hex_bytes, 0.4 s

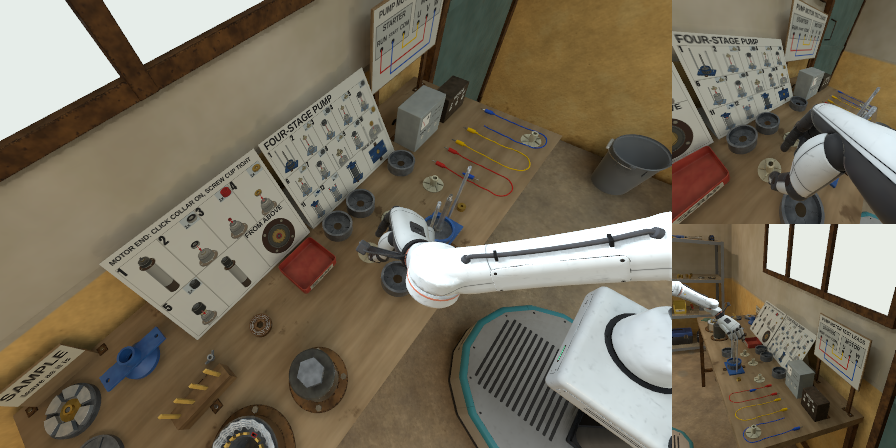R 52 680 365, -37 91 17, 32 -5 95, 25, tips 21 34 177, 21 99 178, 9 62 106, -14 57 94, -30 56 84. Base. Camera 802, -7 84 53, 100 8 0

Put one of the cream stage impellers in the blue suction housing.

7AA932B2A7DA787855D6D80083D7FB8077D87FF800800800800800800800800800800800800
